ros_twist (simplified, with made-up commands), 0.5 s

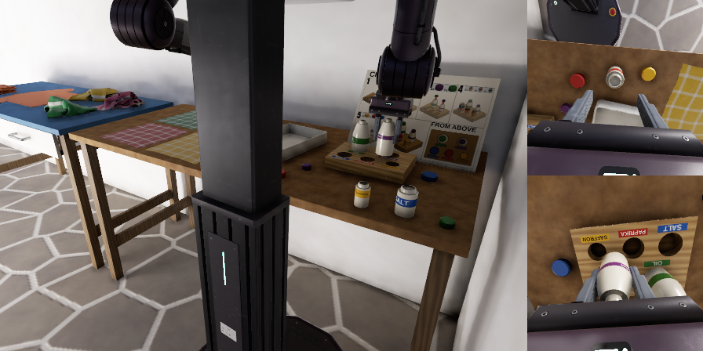R 447 -98 910, -1 1 -100, -5 100 1, 46. L 201 242 947, 0 0 -100, -5 100 0, 70. Base. Camera -566 -395 1232, 73 55 -41, 60 -80 -1

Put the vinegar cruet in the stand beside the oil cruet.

right_twist: {linear: {x: 0.098, y: -0.008, z: -0.029}, angular: {x: 0.00, y: 0.00, z: 0.00}}
right_gripper: {position: 0.036}
left_twist: {linear: {x: 0.001, y: 0.000, z: 0.000}, angular: {x: 0.00, y: 0.00, z: 0.00}}
left_gripper: {position: 0.070}
cmd_vel: {linear: {x: 0.000, y: 0.000}, angular: {z: 0.000}}
